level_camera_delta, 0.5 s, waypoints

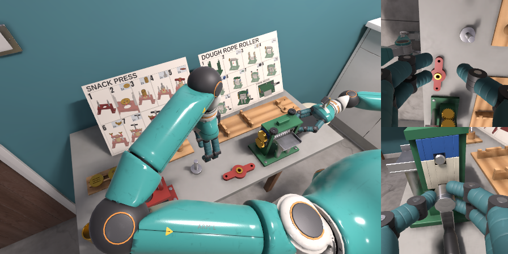R 398 646 549, -90 25 -36, -36 4 93, 11, tips 0 -16 144, 12 10 145, -12 14 147. L 18 505 350, 1 100 -1, -42 1 91, 28, tips 0 23 145, 12 -22 147, -12 -22 147. Base. Camera 726, -4 75 66, 100 5 0

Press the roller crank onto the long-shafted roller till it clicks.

R502501501500500500489t500529484i500479489m500474487 L501500500500500500501t500501500i500500500m500499500 B500500499
